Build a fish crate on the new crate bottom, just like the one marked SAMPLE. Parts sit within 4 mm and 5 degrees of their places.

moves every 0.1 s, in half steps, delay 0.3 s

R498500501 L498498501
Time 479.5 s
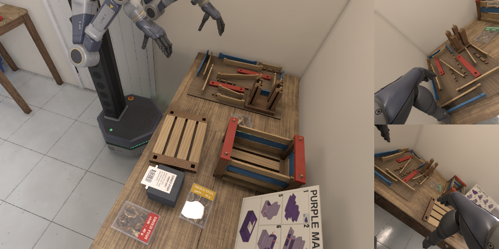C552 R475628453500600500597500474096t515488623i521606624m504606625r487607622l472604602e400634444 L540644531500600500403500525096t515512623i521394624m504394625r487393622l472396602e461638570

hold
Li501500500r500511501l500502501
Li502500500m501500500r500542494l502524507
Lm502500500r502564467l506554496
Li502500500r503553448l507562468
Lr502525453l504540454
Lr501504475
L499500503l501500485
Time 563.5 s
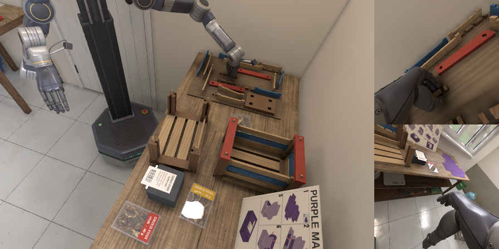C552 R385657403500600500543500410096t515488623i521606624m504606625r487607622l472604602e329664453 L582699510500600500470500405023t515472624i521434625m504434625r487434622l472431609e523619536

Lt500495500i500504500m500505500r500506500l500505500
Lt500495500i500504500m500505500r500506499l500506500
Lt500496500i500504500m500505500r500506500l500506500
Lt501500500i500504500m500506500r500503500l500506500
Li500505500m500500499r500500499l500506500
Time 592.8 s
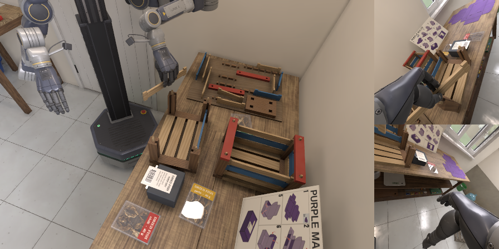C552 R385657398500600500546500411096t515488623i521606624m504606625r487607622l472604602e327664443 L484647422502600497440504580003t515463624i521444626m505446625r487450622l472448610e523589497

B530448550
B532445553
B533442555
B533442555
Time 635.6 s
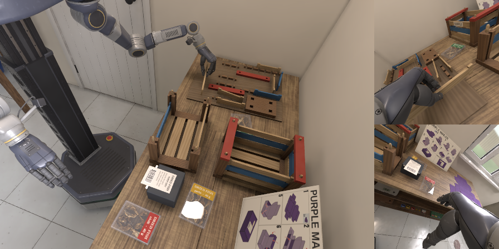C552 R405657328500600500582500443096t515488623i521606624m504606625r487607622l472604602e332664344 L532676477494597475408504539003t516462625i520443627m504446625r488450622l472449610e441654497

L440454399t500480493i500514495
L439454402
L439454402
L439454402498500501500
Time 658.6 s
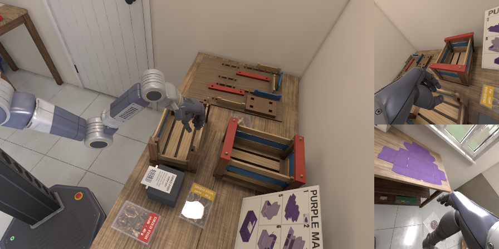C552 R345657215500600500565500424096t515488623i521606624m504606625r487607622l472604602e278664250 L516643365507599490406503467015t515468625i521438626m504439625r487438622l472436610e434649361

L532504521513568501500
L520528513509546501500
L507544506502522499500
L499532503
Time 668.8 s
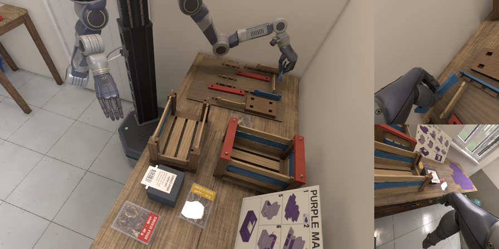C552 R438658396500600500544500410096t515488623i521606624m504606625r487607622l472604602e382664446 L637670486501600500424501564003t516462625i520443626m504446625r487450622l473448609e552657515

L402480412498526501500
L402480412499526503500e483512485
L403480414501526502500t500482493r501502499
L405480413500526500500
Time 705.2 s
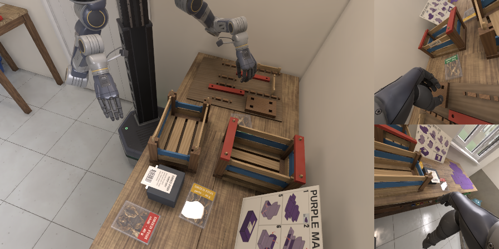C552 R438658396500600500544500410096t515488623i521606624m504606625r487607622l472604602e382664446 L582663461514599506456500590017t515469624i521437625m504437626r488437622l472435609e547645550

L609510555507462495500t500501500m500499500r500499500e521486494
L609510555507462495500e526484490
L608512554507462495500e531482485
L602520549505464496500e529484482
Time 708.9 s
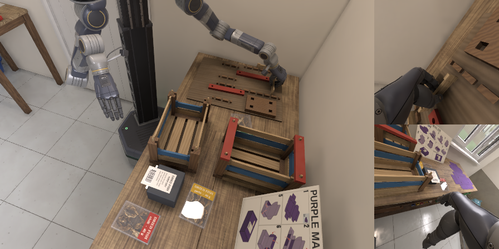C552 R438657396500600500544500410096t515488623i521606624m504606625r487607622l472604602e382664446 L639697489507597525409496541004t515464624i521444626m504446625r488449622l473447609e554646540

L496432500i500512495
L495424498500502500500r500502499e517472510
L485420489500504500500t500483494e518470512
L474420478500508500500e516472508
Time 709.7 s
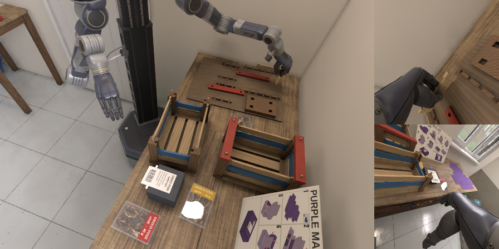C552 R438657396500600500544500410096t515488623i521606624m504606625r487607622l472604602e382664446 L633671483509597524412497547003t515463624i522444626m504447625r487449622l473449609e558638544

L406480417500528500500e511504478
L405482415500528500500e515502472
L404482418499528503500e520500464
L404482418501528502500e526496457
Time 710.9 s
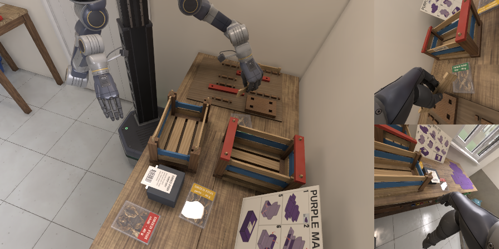C552 R438657396500600500544500410096t515488623i521606624m504606625r487607622l472604602e382664446 L573657429521597515455496589003t515463624i522444626m504447625r487449622l473449609e571635515

L407482419498528501500e497478402
L407482419498528501500e491474402
L407480419498528501500
L407480419500528500500
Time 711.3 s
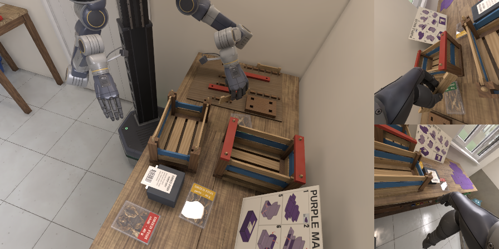C552 R438658396500600500544500410096t515488623i521606624m504606625r487607622l472604602e382664446 L553653411524597511475495597003t515463624i522444626m504447625r487449622l473449609e573630493

L407482419500528500500
L407482419498528501500e459474413
L410480420498528501500e454468417
L410482420498528501500e450468423
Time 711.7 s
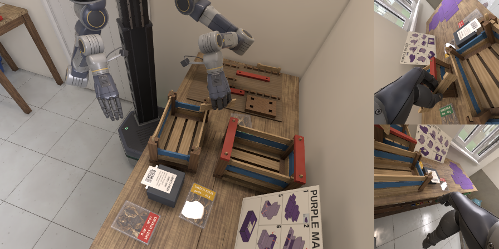C552 R438658396500600500544500410096t515488623i521606624m504606625r487607622l472604602e382664446 L533649392526596506496495600003t515463624i522444626m504447625r487449622l473449609e567625471

L410482420498526501500e440472427
L410484420498526501500e434474432
L415494424498526501500t498483493i498511496r501504498e433476441
L426510433498524501500e439486456
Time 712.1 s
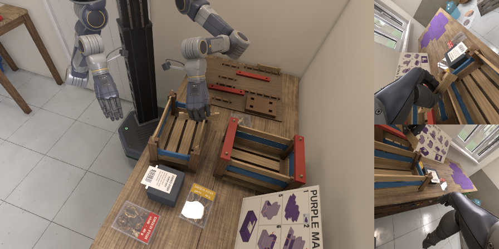C552 R438658396500600500544500410096t515488623i521606624m504606625r487607622l472604602e382664446 L512645374526597501517495598003t515463624i522444626m504447625r487449622l473449609e555618454

L452534457498516501500
L479554480498508501500
L496558495
L503548501
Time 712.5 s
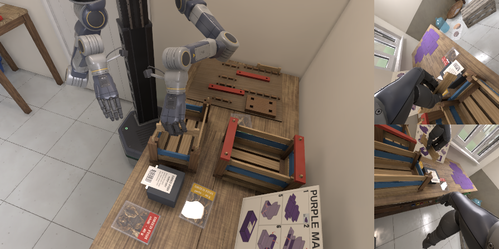C552 R437658396500600500544500410096t515488623i521606624m504606625r487607622l472604602e382664446 L496648359526597497533494594003t515463624i520444626m504447625r488450622l473449609e542615443

L503528503
hold
hold
hold
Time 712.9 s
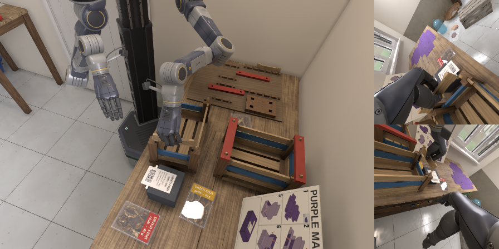C552 R438658396500600500544500410096t515488623i521606624m504606625r487607622l472604602e382664446 L495658358525597496535495594003t515463624i520444626m504447625r488450622l473449609e540620444

L501498504
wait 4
L501498504
L503498503
hold
hold
hold
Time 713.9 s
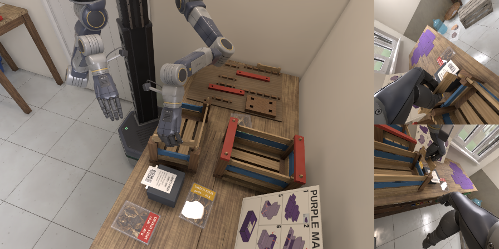C552 R438658396500600500544500410096t515488623i521606624m504606625r487607622l472604602e382664446 L495658358525597496534495594003t515463624i520444626m504447625r488450622l473449609e541620445

L502508506494508502500
L502516506493514503500
L504516505494510502500
L501510504
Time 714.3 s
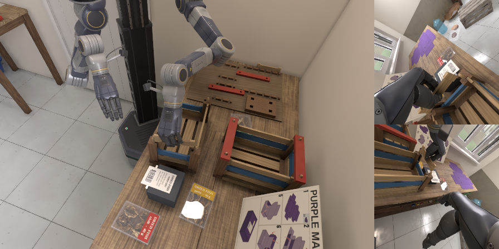C552 R438658396500600500544500410096t515488623i521606624m504606625r487607622l472604602e382664446 L496659358524597494537497593003t515463624i520444626m504447625r488450622l473449609e542621446

L499508503
L499508503
L501510502
L501510504
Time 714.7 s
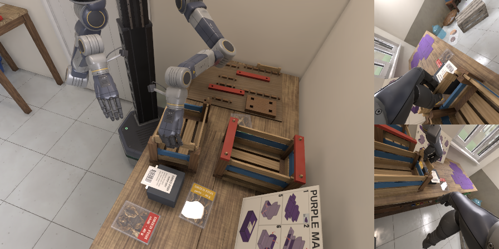C552 R438658396500600500544500410096t515488623i521606624m504606625r487607622l472604602e382664446 L496662358523597490541500591003t515463624i520444626m504447625r488450622l473449609e543624448

hold
hold
L501498502
hold
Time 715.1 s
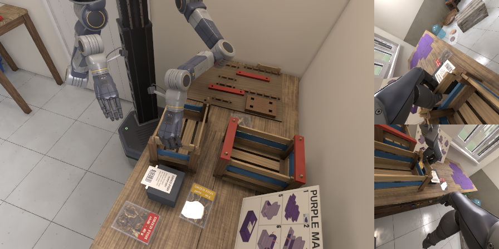C552 R438658396500600500544500410096t515488623i521606624m504606625r487607622l472604602e382664446 L496664359523597490541499591003t515463624i520444626m504447625r488450622l473449609e543625448

hold
L501518502e500502500
L501538502
L501542502t498483494m501504498r500503499
L499532503503500501500
L501518504
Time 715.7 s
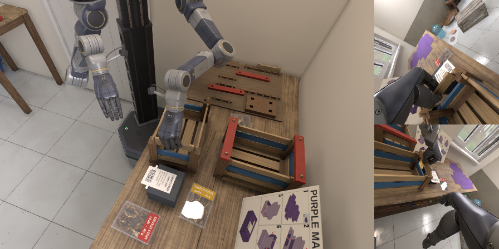C552 R438658396500600500544500410096t515488623i521606624m504606625r487607622l472604602e382664446 L496667358523597490541499591003t515463624i520444626m504447625r488450622l473449609e543626448

hold
hold
Lt499491497i500505498m500502499r501502499
Lt500501500i500501500m500501500r501500500
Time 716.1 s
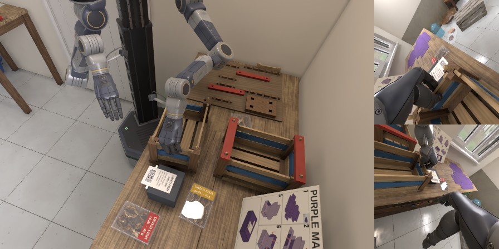C552 R438658396500600500544500410096t515488623i521606624m504606625r487607622l472604602e382664446 L496673358523597491541498591003t514464624i520445626m504447625r487450622l473449609e542628449

Lt500502500i500498500m500498500r500498500l500498500
Lt500503500i500497500m500497500r499497500l500497500
Lt500503500i500496500m500495500r499496500l500495500
L499498503t500504500i500494500m500494500r500492500l500492500
Lt500501500i500496500m500495500r501492500l500493500
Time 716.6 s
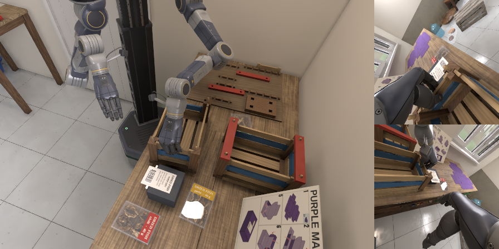C552 R438658396500600500544500410096t515488623i521606624m504606625r487607622l472604602e382664446 L496673358523597492541498591007t514466624i520443626m504446625r488449622l473448609e542628449

Lr500492500l500493500
Ll500495500
Lm500499500r500498500
hold
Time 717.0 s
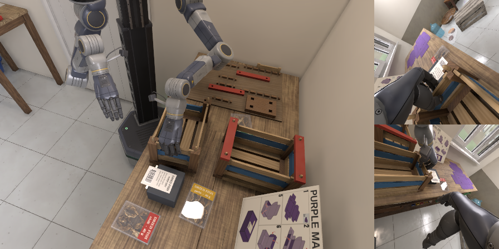C552 R438658396500600500544500410096t515488623i521606624m504606625r487607622l472604602e382664446 L496673358523597492541498591016t514469624i520438626m504440625r488441622l473440609e542628449

Li501501499
Lt501500500
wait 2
L501470502
L504438505498498501500
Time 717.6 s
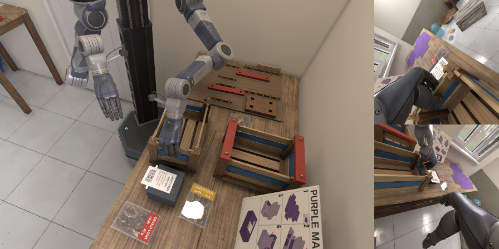C552 R438658396500600500544500410096t515488623i521606624m504606625r487607622l472604602e382664446 L496673358523597492541498591015t515468624i521439625m504438625r488438622l473436609e542628449

L515422520498490501500
L530424537498482501500e534472510
L556448564496468501500
L577480590497454503500
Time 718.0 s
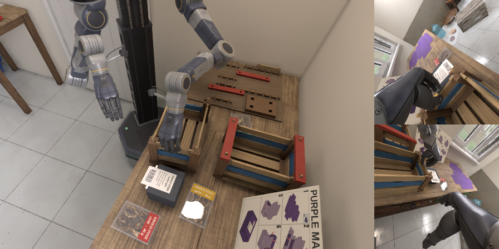C552 R438658396500600500544500410096t515488623i521606624m504606625r487607622l472604602e382664446 L497662360523597491538499593015t515468624i521439625m504438625r488438622l473436609e544625449

L586496601496448506500
L587500603495448504500e548532571
L584502602496448501500e542528572
L584502602496446501500e534530573
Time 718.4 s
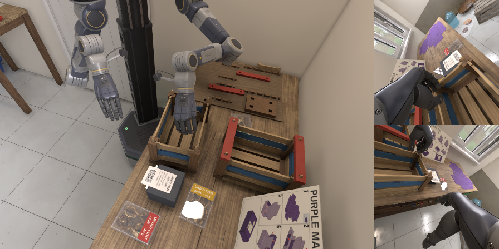C552 R438658396500600500544500410096t515488623i521606624m504606625r487607622l472604602e382664446 L512655377522597495508504600015t515468624i521439625m504438625r488438622l473436609e556628460

L585504604496446501500e528532575
L587502603496446500500e522530577
L586502601496446500500e517528579
L584502602496448500500e511526582
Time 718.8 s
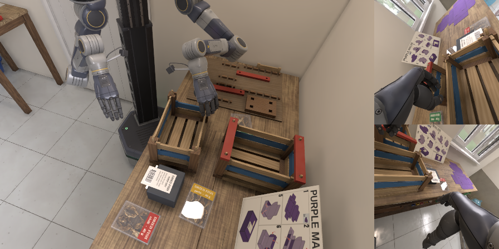C552 R438658396500600500544500410096t515488623i521606624m504606625r487607622l472604602e382664446 L530656399521598499469508595015t515468624i521439625m504438625r488438622l473436609e564635477

L585504604495448498500e506526584
L585502604495446498500e501522584
L584502602497446497500e497518583
L584502602497448497500t500501500i500499500m500499500r500499500l500499500e491516584
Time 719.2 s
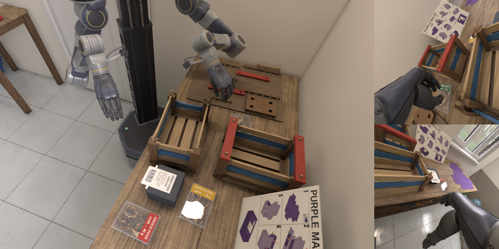C552 R438658396500600500544500410096t515488623i521606624m504606625r487607622l472604602e382664446 L549656421521598502435512575015t515468624i521439625m504438625r488438622l473436609e567641495

L586502601496448495500e487512585
L584502602496446495500e481510581
L584502602496446495500e477506576
L583502600498448494500e476506570
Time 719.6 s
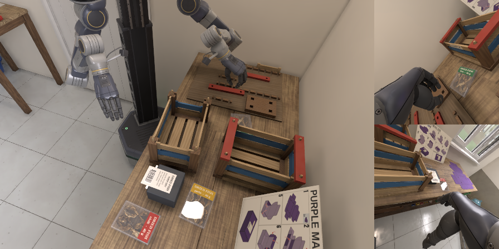C552 R438658396500600500544500410096t515488623i521606624m504606625r487607622l472604602e382664446 L568656443521598506411517543016t515469624i521438625m504438625r488437622l473435609e565645515

L583502600498448494500e475504562
L583502600497446493500e476500553
L583500600499446492500e479498545
L583500600500448494500e484496535
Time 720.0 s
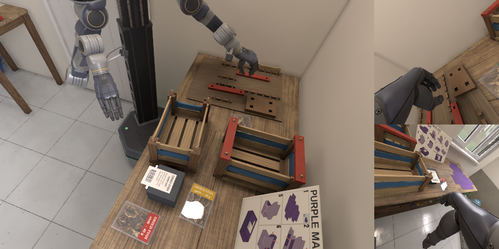C552 R438658396500600500544500410096t515488623i521606624m504606625r487607622l472604602e382664446 L587657465521597511402520505017t515469624i521438625m504437625r488437622l473435609e559646531

L583500600500448494500e490494528
L585500599501448491500e497492520
L585500599501448491500e505488513
L583500600501448493500e511484506
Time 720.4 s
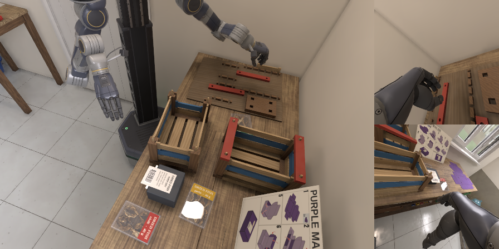C552 R438658396500600500544500410096t515488623i521606624m504606625r487607622l472604602e382664446 L605657487519596519409525466017t515469624i521438625m504437625r488437622l473435609e555645539

L583500600503448492500e519480499
L584502596503450492500e525478492
L579514589503454492500e526480485
L569530580503458492500e524484480
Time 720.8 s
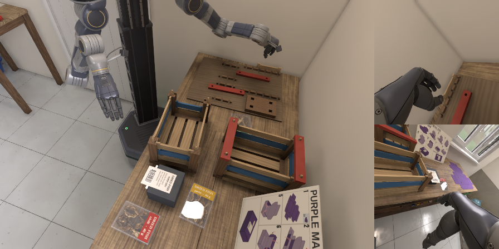C552 R438657396500600500544500410096t515488623i521606624m504606625r487607622l472604602e382664446 L624658510515595527431529434017t515469624i521438625m504437625r488437622l473435609e558642541

L551550557502468495500e515496479
L531568535501480497500e504508479
L516574517501490497500e495518483
L504570505e490520485
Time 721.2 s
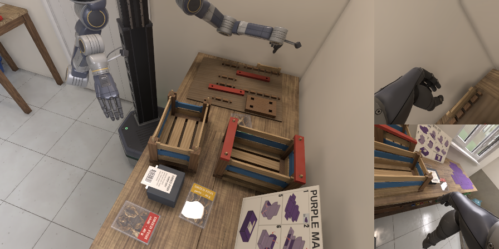C552 R438657396500600500544500410096t515488623i521606624m504606625r487607622l472604602e382664446 L639664527509594532456533416017t515469624i521438625m504437625r488437622l473435609e562639537

L500562500e488520487
L497554499e491516489
L497530499
L497508499
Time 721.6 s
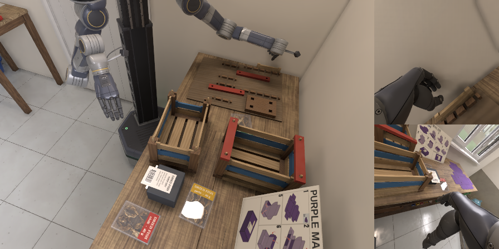C552 R438657396500600500544500410096t515488623i521606624m504606625r487607622l472604602e382664446 L641680530508594533461534414017t515469624i521438625m504437625r488437622l473435609e561642534

hold
hold
hold
hold
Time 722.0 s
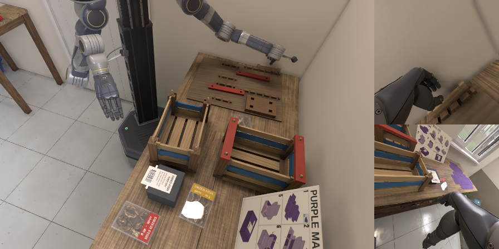C552 R438658396500600500544500410096t515488623i521606624m504606625r487607622l472604602e382664447 L641684529509594533460534415017t515469624i521438625m504437625r488437622l473435609e560644533

hold
L496496500
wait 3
L498520501
L498542501
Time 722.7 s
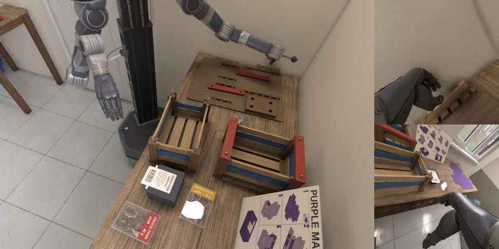C552 R438657396500600500544500410096t515488623i521606624m504606625r487607622l472604602e382664447 L641684529509594533460534415017t515469624i521438625m504437625r488437622l473435609e560644533

L496550500
L497542499
L498524501
hold
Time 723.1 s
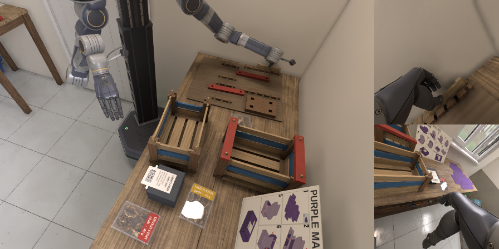C552 R438657396500600500544500410096t515488623i521606624m504606625r487607622l472604602e382664447 L641691529508594533460534415017t515469624i521438625m504437625r488437622l473435609e559646531

hold
Lt500496500i500502500m500504500r500505500l500504500
L498500501t500495500i500503500l500505500
Lt500495500m500504500r500505500l500505500
Lt500495500i500503500m500505500r500506500l500505500
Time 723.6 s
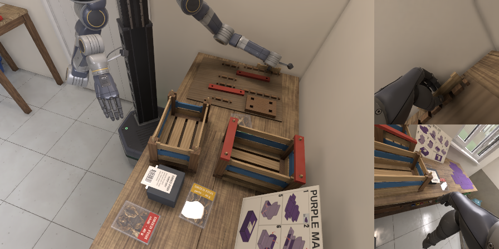C552 R438657396500600500544500410096t515488623i521606624m504606625r487607622l472604602e382664447 L641695529509594533460534415017t515469624i521438625m504437625r488437622l473435609e559647530

Lt500496500i500503500r500505500l500505500
Lt499500500i500502500m500505500r500506500l500505500
Lt500497499i499500500m500500499r500502500l500502500
Lt501490497i499503499m500501499r500502499l500501500
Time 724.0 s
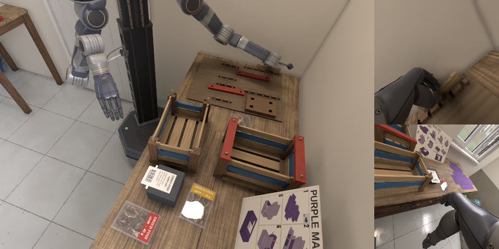C552 R438657396500600500544500410096t515488623i521606624m504606625r487607622l472604602e382664447 L641695529509594533460534415007t515464625i521440625m504443625r487444622l472441609e559647530

Lt502483494i499506498m500501499
Lt501483494i500508497m500503499
L498498501t501484494i500509497m500505498r501503499
hold
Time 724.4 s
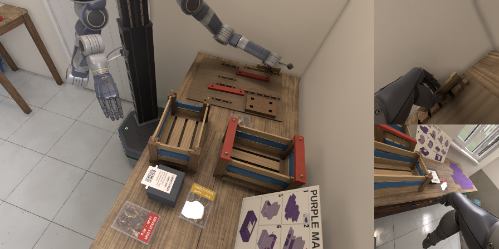C552 R438657396500600500544500410096t515488623i521606624m504606625r487607622l472604602e382664447 L641695529509594533460534415005t515462624i521441625m504444625r487447622l472445609e559647530

hold
Lr500502499
hold
hold
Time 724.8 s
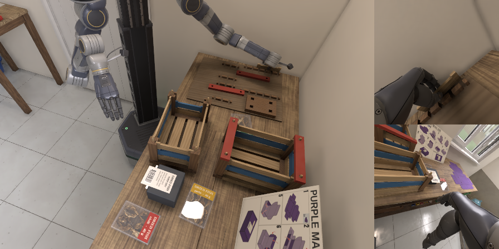C552 R438657396500600500544500410096t515488623i521606624m504606625r487607622l472604602e382664447 L641695529509594533460534415003t516461624i521441625m504444625r488448621l472445609e559647530

L496470500
L494442496500504500500e502490521
L481424484500514500500e494492533
L464420465498526501500e479500539
L445426444496542501500e463510543
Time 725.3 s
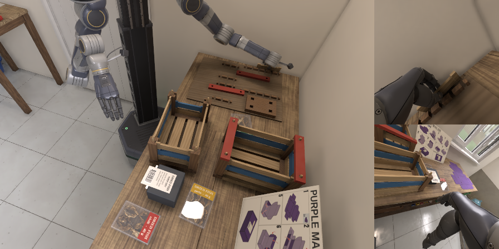C552 R438657396500600500544500410096t515488623i521606624m504606625r487607622l472604602e382664446 L641691529509594533460534415003t516461624i521441625m504445625r488448621l472445609e559646532

L430438427496554501500e454516542
L421444417497560503500e455516538
L421444416497562503500e463508532
L423444415495564504500e473500528
